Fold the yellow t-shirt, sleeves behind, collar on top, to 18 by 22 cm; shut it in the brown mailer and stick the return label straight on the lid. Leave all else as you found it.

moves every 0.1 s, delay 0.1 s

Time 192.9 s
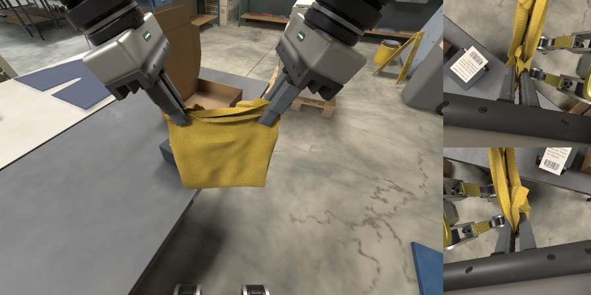C548 R516545306462593500500500600008e604500280 L484545306537593501500500400007e396497280 E500548

B484501425
R499500500500500499500 B485501429
B486501434
B487501438
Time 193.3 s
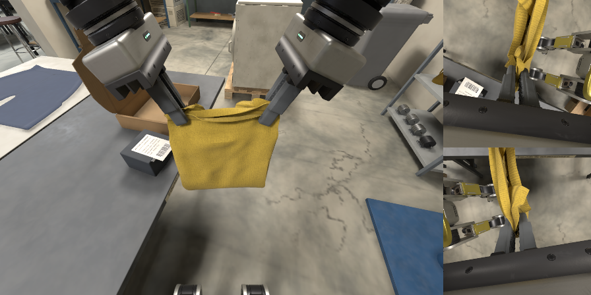C548 R516545306462593500500500600008e604500281 L484544306537593501500500400007e396497280 E500548

B488500443
B489500448
B490500453
L499500500 B492501458
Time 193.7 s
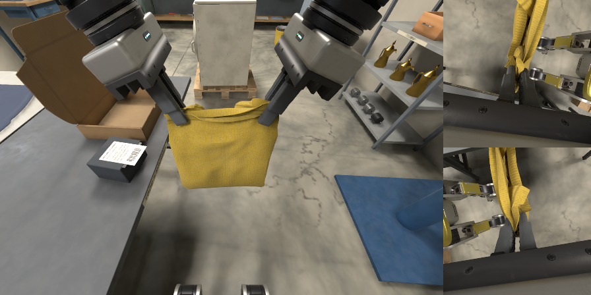C548 R516545306463593500500500600008e604499281 L484544306537593501500501400007e396497280 E500548

B493501465
R499500501 B494500471
B495500477
B497500484
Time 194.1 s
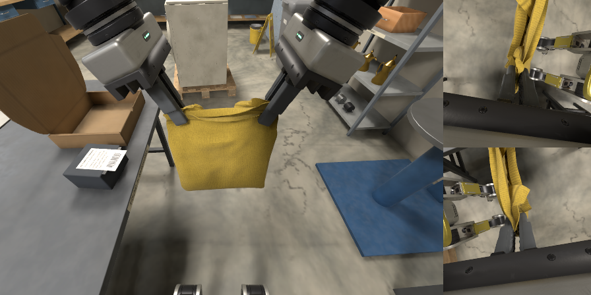C548 R516545306463593500500500600008e604499281 L484545306537593501500501400007e396497280 E500548

R499500500500500500500 L499500500 B498500491
B500500497
R500500500 B504500499
B511500500
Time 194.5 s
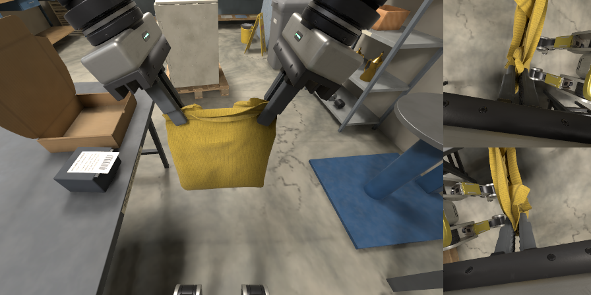C548 R516545306463593500500500600008e604499281 L484544306537593501500501400007e396497280 E500548

B519500500
L500501501499500500500 B526500500
B533500500
L500500501 B539500499
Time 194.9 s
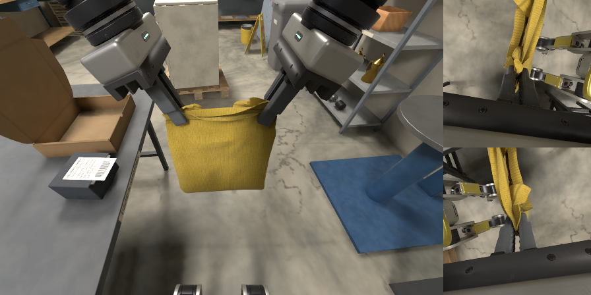C548 R516545306463593500500500600008e604499281 L484544306537593501500500400007e396497280 E500548

B545500499
B550500500
B555500500
B560500499
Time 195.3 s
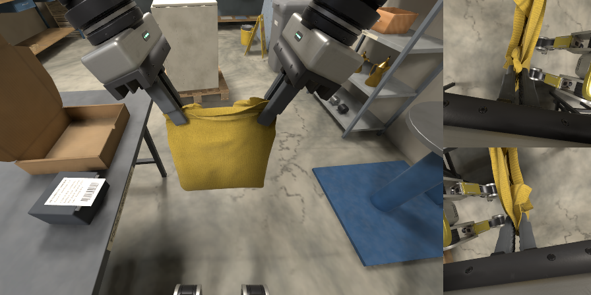C548 R516544306463593500500500600008e604499281 L484544306537593500501500400007e396497280 E500548

B564500499
B567500500
B570500500
B572500499
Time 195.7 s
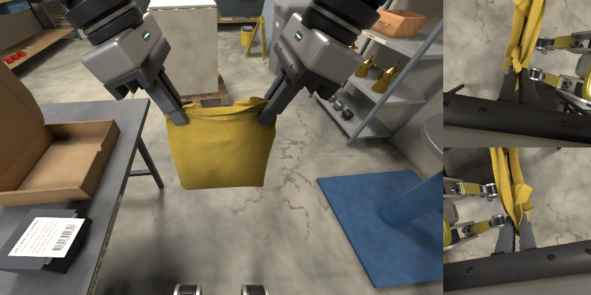C548 R516545306463593500500500600008e604499281 L484544306537593500501500400007e396497280 E500548

B573500499
B573500499
B573500500
B572500500
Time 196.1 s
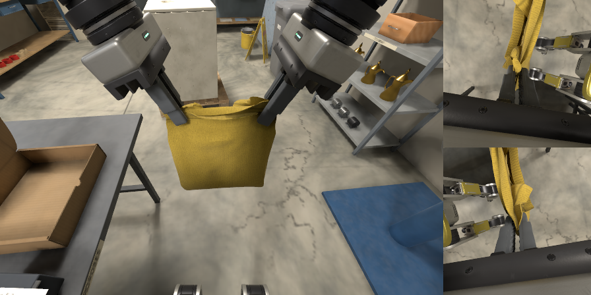C548 R516545306463593500500500600008e604499281 L484544306537593500501500400007e396497280 E500548

B570500499
B567500499
B565500499
B561500500
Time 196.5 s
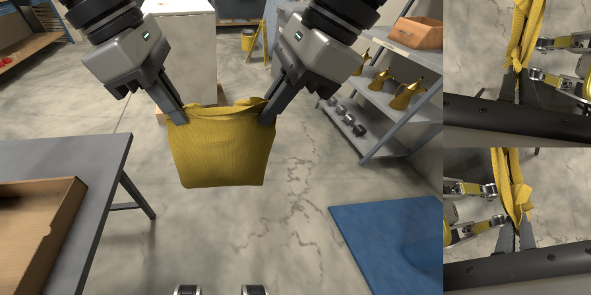C548 R516545306463593500500500600008e604499281 L484545306537593500501500400007e396497280 E500548

B557500500
B552500500
B547499499
B540499499
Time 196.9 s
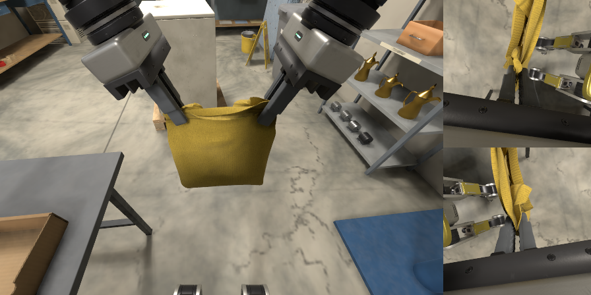C548 R516545306463593500500500600008e604499281 L484545306537593500501500400007e396497280 E500548

B534500500
B528501500
B521500500
B514500500
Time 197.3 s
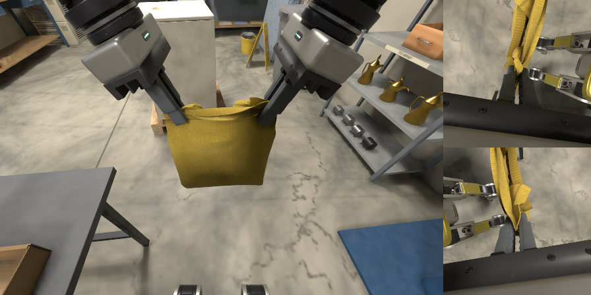C548 R516545306463593500500500600008e604499281 L484545306537593500501500400007e396497280 E500548

B507500500
B502500502
B500500507
B501500513
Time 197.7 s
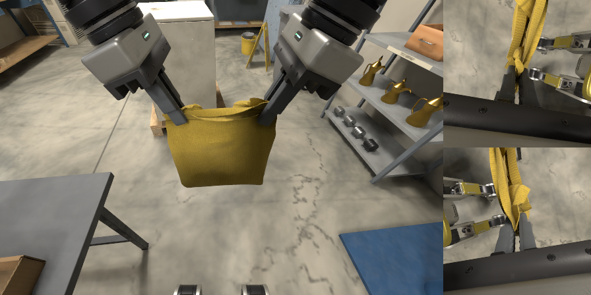C548 R516545306463593500500500600008e604499281 L484545306537593500501500400007e396497280 E500548

B503500520
L499500500 B505500527
B506500533
B506500539
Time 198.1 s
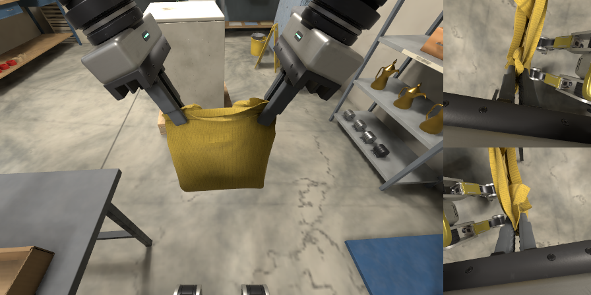C548 R516545306463593500500500600008e604499281 L484544306537593500501500400007e396497280 E500548

B506500545
R499500500 B507500550
L499500500 B508501555
B509501561
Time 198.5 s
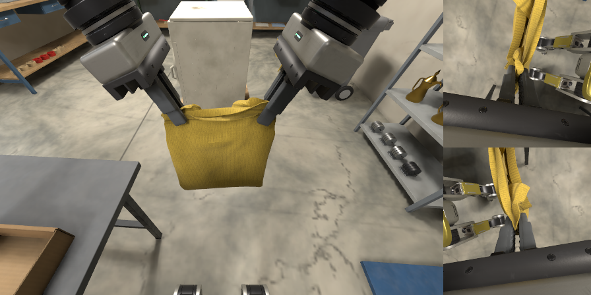C548 R516545306463593500500500600008e604499281 L484544306537593500500500400007e396497280 E500548

B510501565
B510500569
L500500500500499500500 B511500573
R500499500500499500500 Le500497498 B511501577
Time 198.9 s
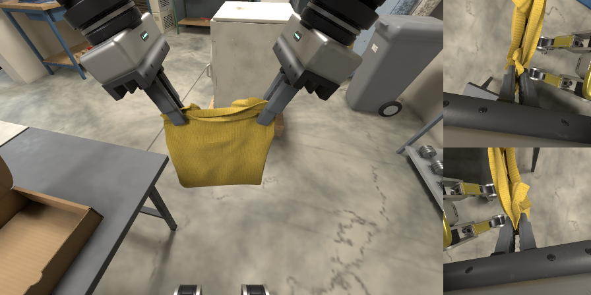C548 R516545306463593500500500600008e603499281 L484544306537593500500500400007e396497280 E500548

B511501579
R499500500 B512501581
B512501583
B512501585
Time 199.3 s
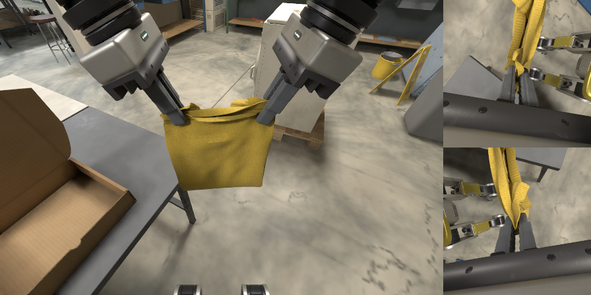C548 R515544306463593500499500600008e603499281 L484544306538593500501500400007e396497279 E500548

L499500500 B512501586
B513501586
B513501586
B512501585
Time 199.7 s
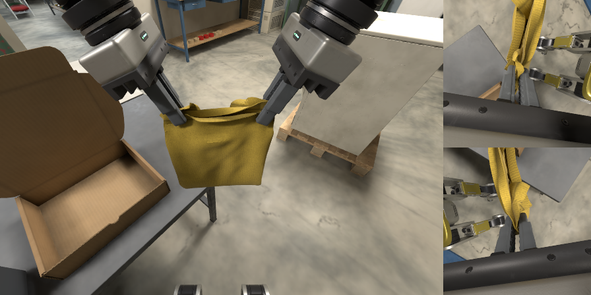C548 R515544306463593500499500600008e603499281 L483544306538593500501500400007e396497279 E500548

B512501584
B512501582
B512501580
B511501578
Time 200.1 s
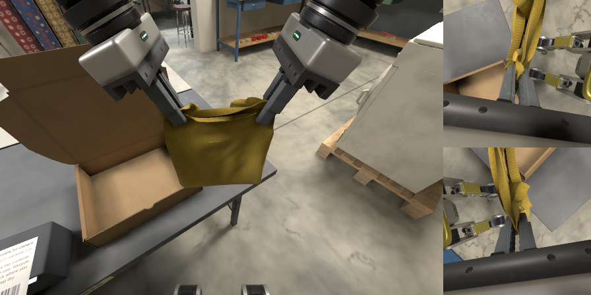C548 R515544306463593500499500600008e603499281 L483544306538593500501500400007e396497279 E500548

B511500575
B510500571
B510501567
B509501563
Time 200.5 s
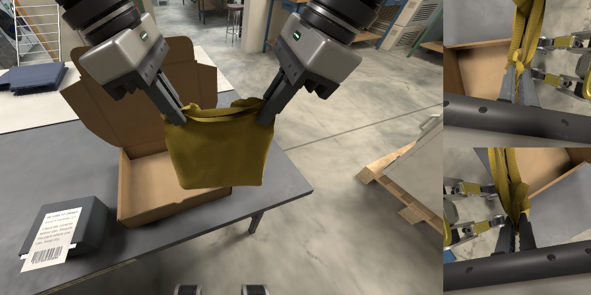C548 R515544306463593500499500600008e603499281 L483544306538593500501500400007e396497279 E500548

B508500558
B508500553
B507500548
R501500500 B506501542
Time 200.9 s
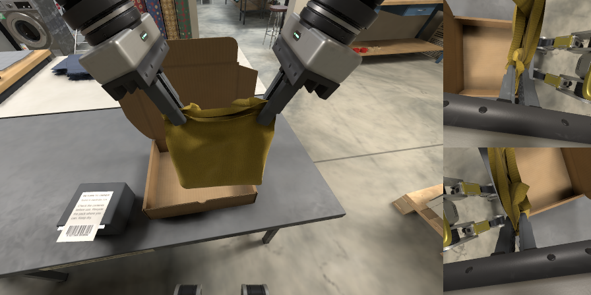C548 R515544306463593500499500600008e603499282 L483544306538593500501500400007e396497279 E500548

L500500500 B505501536
B505500530
L501500500 B504500524
B502500518
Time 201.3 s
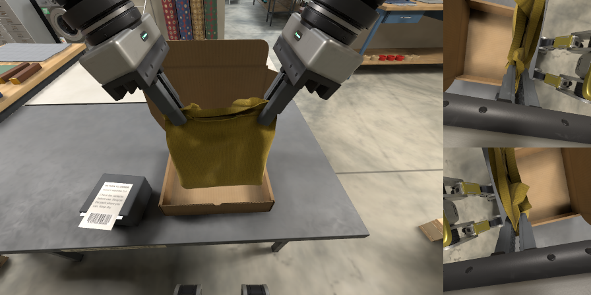C548 R516544306463593500499500600008e604499281 L484544306538593500501500400007e396497279 E500548

L501500500 B501500511
hold
R501500500
hold
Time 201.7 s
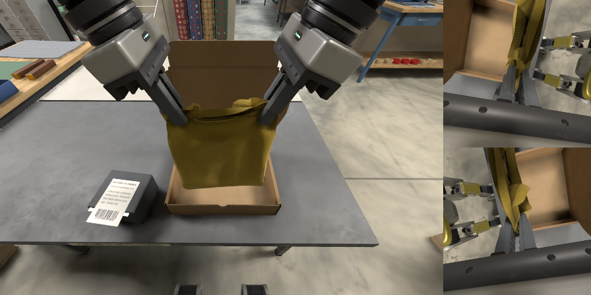C548 R516544306463593500499500600008e604499281 L484545306537593500501500400007e396497280 E500548

hold
hold
hold
R501502508504500500500 L501502508504500500500
R501505516508501500500 L501505517508500500500
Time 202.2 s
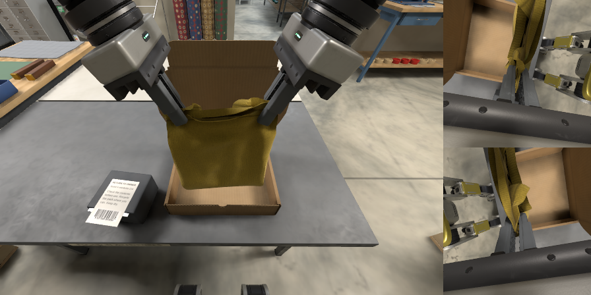C548 R516545306463593500499500600008e604499281 L484545306537593500501500400007e396497280 E500548

R502506520509501500500 L501506521509500500500
R502506520509500501500 L501506521509501500500
R501508521510500500500 L501507521510501500500
R500511522510500500500 L500510522510500500500
